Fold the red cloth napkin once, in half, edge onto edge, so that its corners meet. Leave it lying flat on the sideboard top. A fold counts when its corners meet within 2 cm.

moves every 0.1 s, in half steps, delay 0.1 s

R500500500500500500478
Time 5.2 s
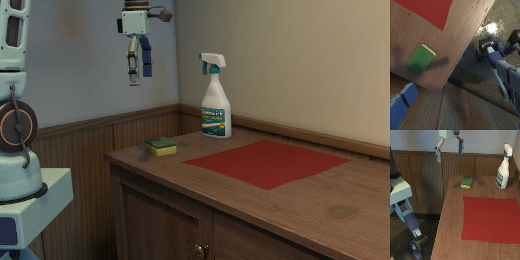C514 R461552593501600499487500401138e409470523

R514502502500492500500
R537508504501480501460
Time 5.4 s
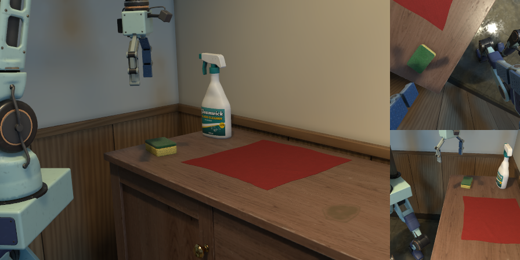C514 R461552593501600499487500401135e409470523

R558524508501468501460
R573542510501462501460
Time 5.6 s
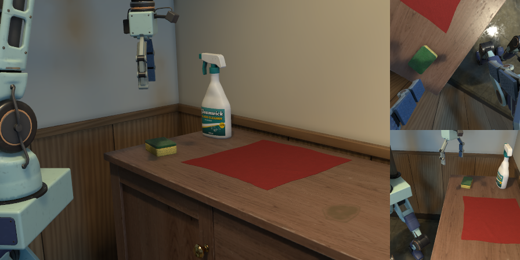C514 R466553594500600500497500400112e412471524

R574560512500458500460
R567574508501458499460
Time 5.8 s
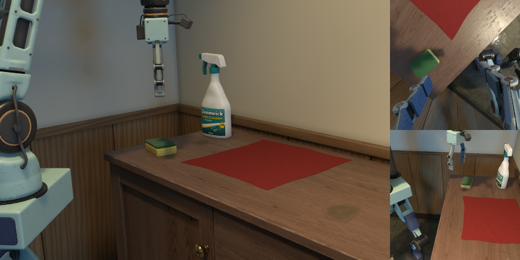C514 R472557595499600500508500400090e417473528

R554582507501460499460
R544588506500460497466
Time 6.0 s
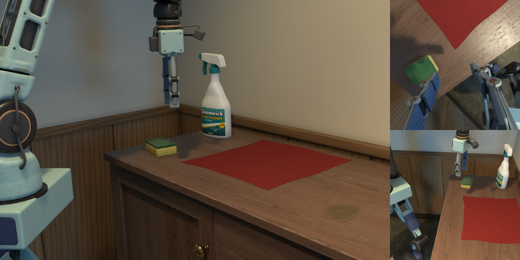C514 R481567596499600500527500404054e422475532

R536586506500460497500
R524576503501462499500
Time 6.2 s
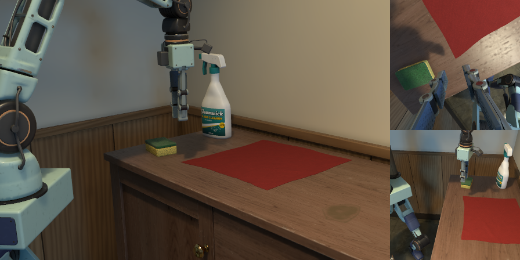C514 R485577597499600499542500409027e427478536

R516558501501466499500
R510546501501470499500
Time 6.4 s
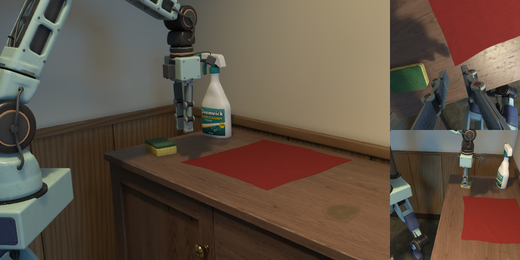C514 R488584597499600500554500416027e431480538

R504526501501480499500
R500510500
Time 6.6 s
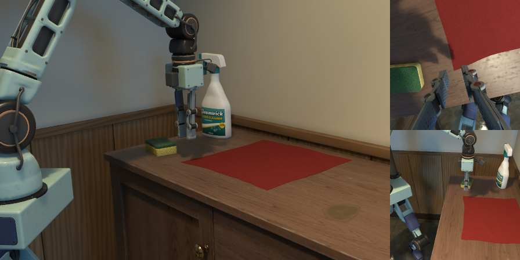C514 R489589597500600500562500422027e434482539

R500500500
hold
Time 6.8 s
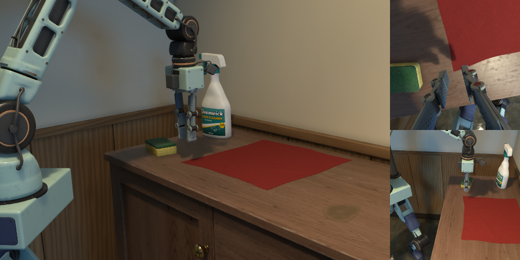C514 R489589597500600500564500423027e434482539

hold
R499512499
R493530496
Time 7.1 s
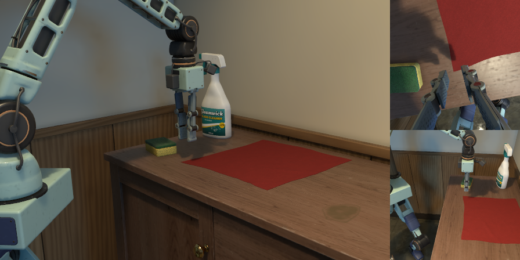C514 R489589597500600500563500423027e434482539

R491548495
R493554496
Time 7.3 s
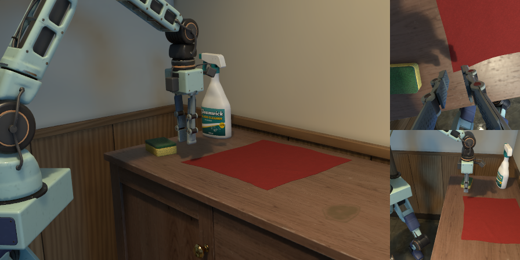C514 R488592597500600500563500423027e435483539

R496550499
R497536500
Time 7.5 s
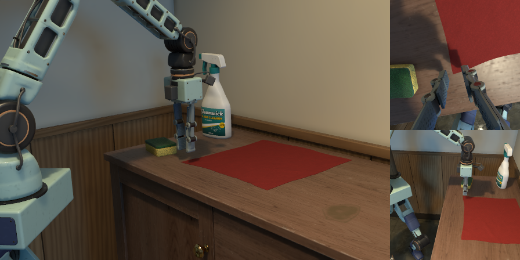C514 R487598597500600500563500423027e436484540

R500528500
R500526500
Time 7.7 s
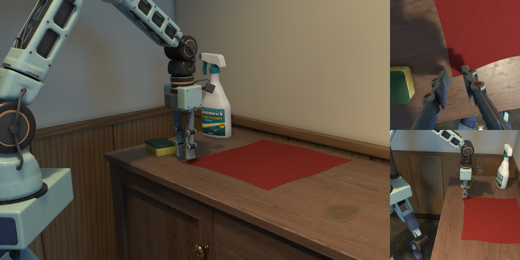C514 R487602597500600500563500423027e437485541

R500518500
hold
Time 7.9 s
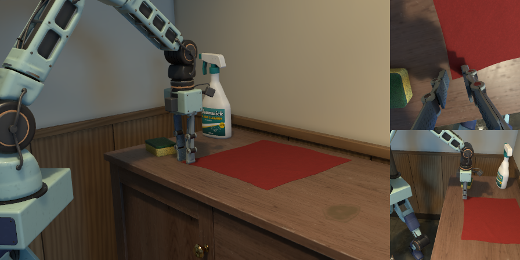C514 R487605597500600500563500423027e438486542

hold
hold
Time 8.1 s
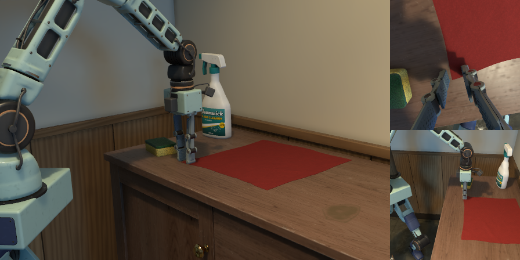C514 R487605596501600500563500423027e438485542

R501512499
R504512496500500503490
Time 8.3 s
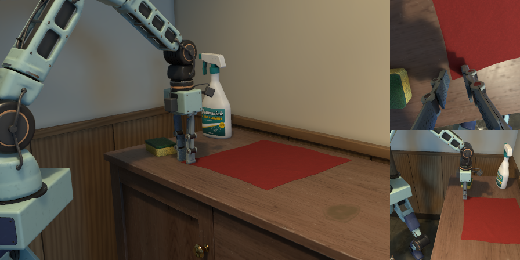C514 R487605596501600500563499423027e438486542

R504510493
R504510493501500501483
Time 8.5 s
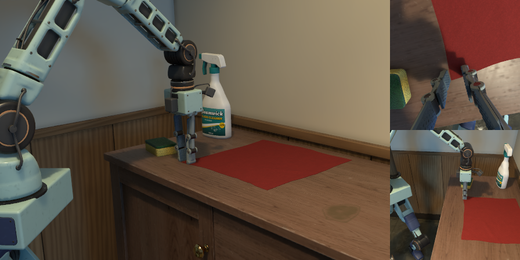C514 R488605596501600500563499423026e438486542

R503510494
R504508496501500501495
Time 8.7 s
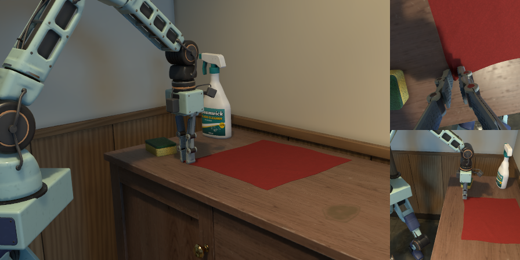C514 R488605595501600500563499423009e438486542

R505508494500500503495
hold
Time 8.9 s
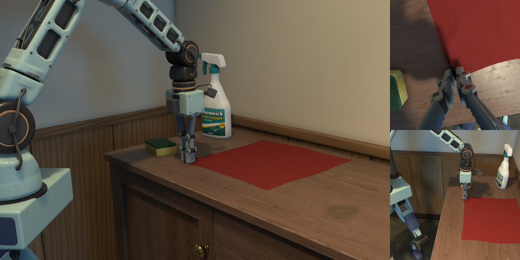C514 R489605595501600500563500423003e438486541

R501506496500500500500
hold
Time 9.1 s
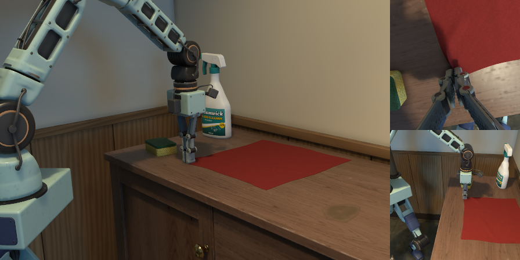C514 R489605594500600500564500423002e439486541

hold
hold
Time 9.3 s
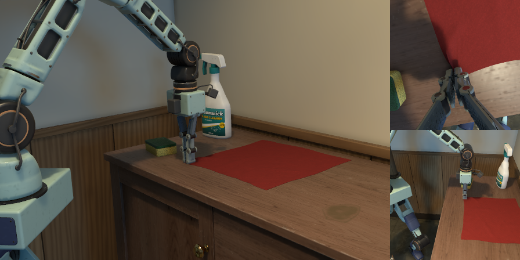C514 R489605594500600500564500423002e439486541

R486496501
R469486501
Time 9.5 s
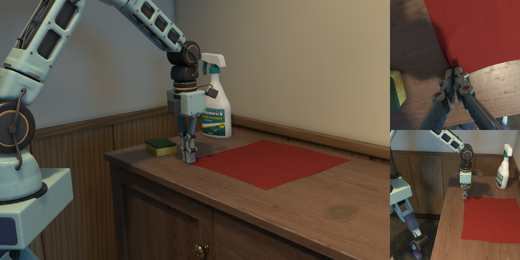C514 R489605594500600500564500423002e439486541

R449480505
R437480506
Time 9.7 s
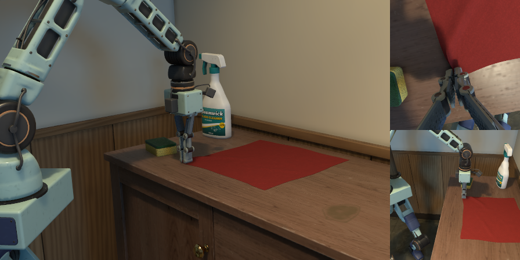C514 R487605594500600500564500423002e437484540

R441488508
R456492506
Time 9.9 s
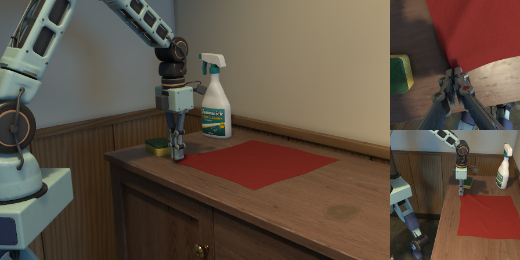C514 R479602595500600500564500423002e432482539

R490484502
R521468498
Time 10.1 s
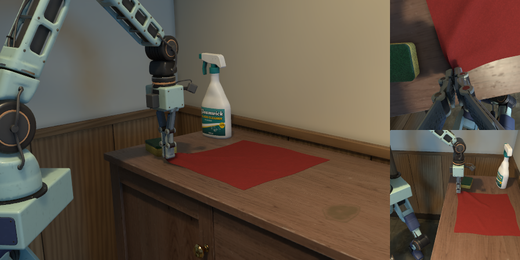C514 R474601595501600500564500423002e430480538

R548450495
R561436496
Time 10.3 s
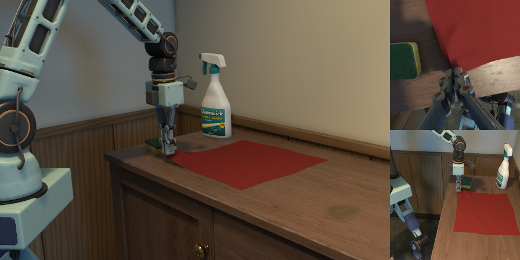C514 R475599595501600500564500423002e429480537

R566422496
R568414495
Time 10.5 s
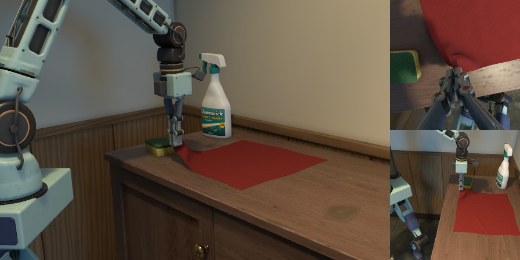C514 R481593595500600500564500423002e431480536

R565410489
R563412482
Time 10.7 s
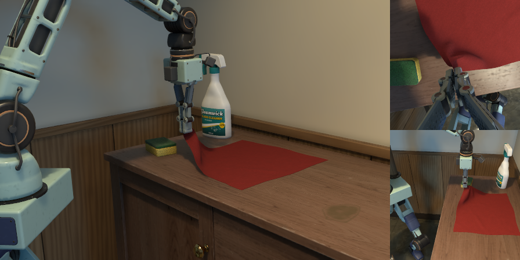C514 R490581594500600500563500423002e432480535

R561418464
R555432444
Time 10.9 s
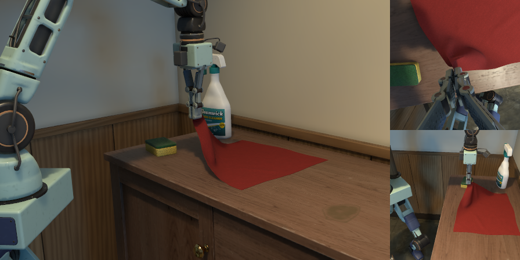C514 R497572593500600500563500423002e434480534

R538466421
R522504403
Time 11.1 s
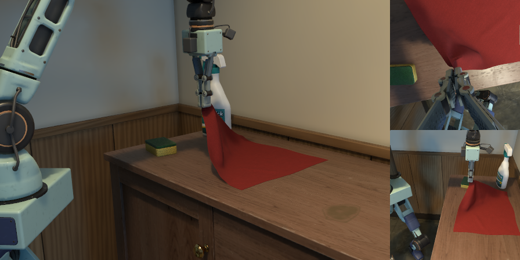C514 R502566589500600500563500423002e435480532

R512530396
R511540398
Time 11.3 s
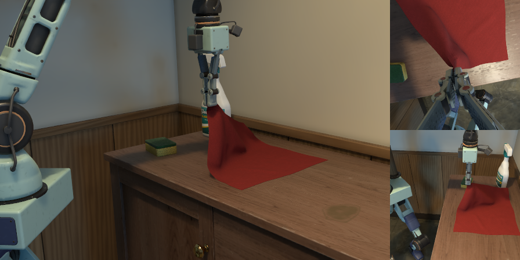C514 R506564577500600500563500423002e434478528

R521546402
R532550407
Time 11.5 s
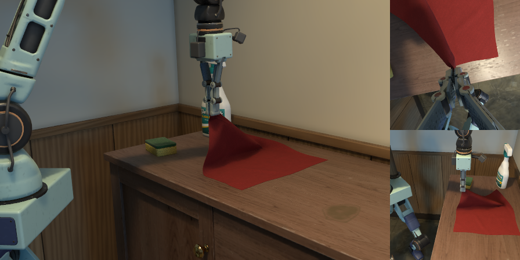C514 R507568566500600500563500423002e432477524

R540558419
R540564433e534516499
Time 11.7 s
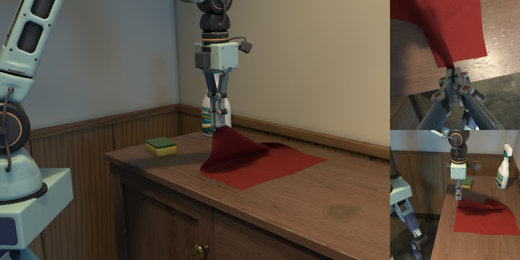C514 R510573555500600500563500423002e433477521

R532564451
R524554468
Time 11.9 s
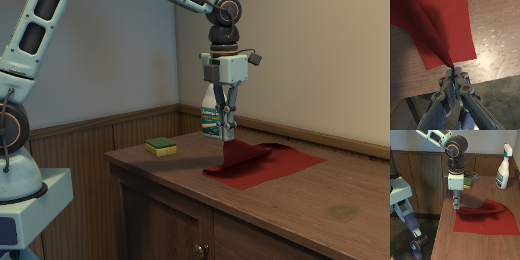C514 R514578549500600500563500423002e437478521

R515532481
hold
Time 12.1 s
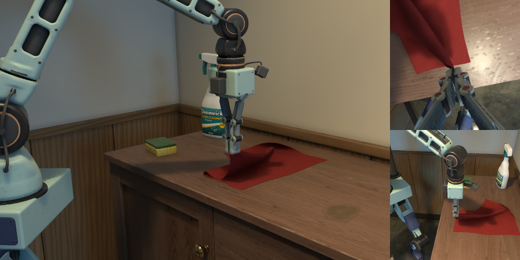C514 R517586544499600500564500423002e441480521

hold
R499498501
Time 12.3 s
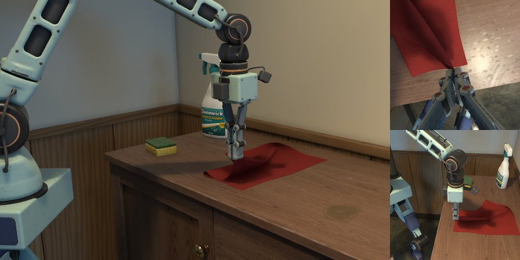C514 R518588543499600500564500423002e442481521

hold
hold
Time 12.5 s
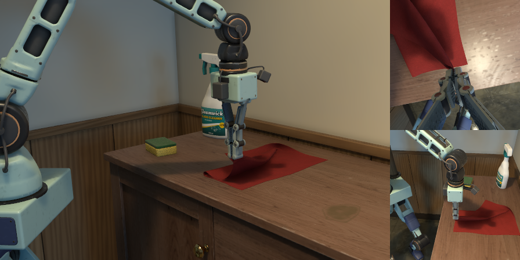C514 R518588543500600500564500423002e441481521

R507514493
R515532484
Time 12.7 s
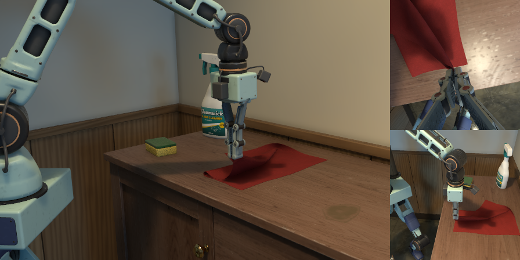C514 R518588543500600500564500423002e441481521

R518546478
R518548478
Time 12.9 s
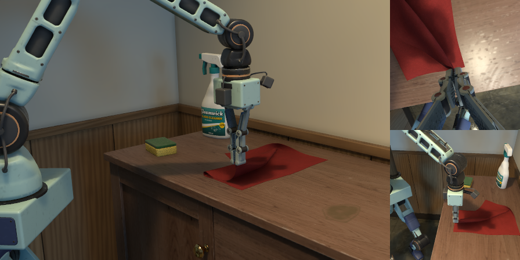C514 R520592541500600500564500423002e443482520

R513546480
R509540484
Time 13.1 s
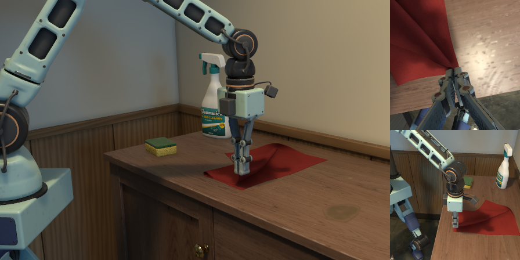C514 R522598539500600500564500423002e447484520

R505530488
R504520493
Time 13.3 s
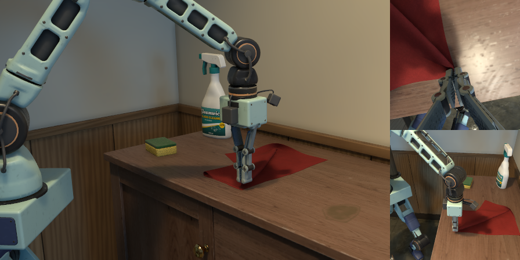C514 R523602537500600500564500423002e449485520

R501510496
hold
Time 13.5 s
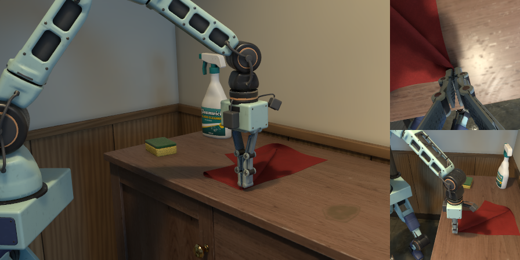C514 R523603537500600500564500423002e450486520

R500500500
hold
R500500500500500500525
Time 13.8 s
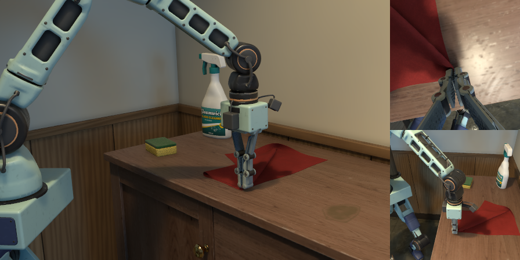C514 R523604537500600500564500423002e450486520

hold
hold
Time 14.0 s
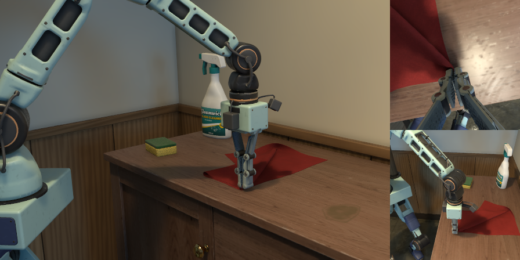C514 R523604537500600500564500423002e450486520

hold
hold
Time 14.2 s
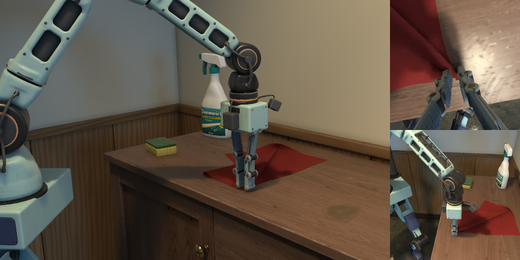C514 R523604536500600500564500423021e450486520

hold
R501496501
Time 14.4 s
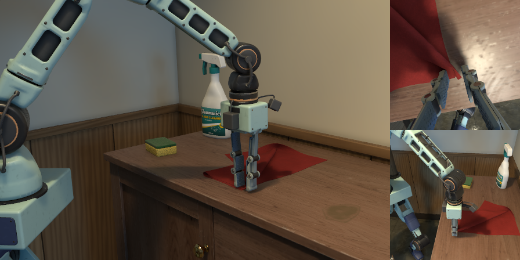C514 R523604536500600500564500423027e450486520

R500480506
R499460516
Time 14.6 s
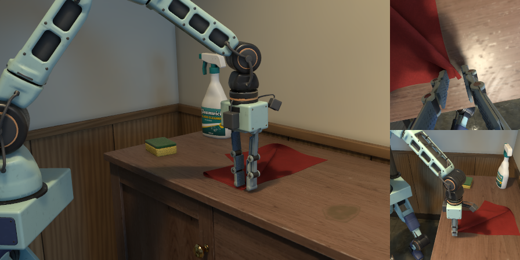C514 R523603537500600500564500423027e450486520

R496450537500494500500
R494450562500488500500
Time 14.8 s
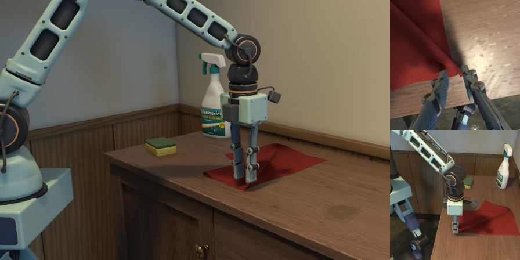C514 R523598539500600500564500423027e449485520

R493462584500476500500
R491474595500466500500
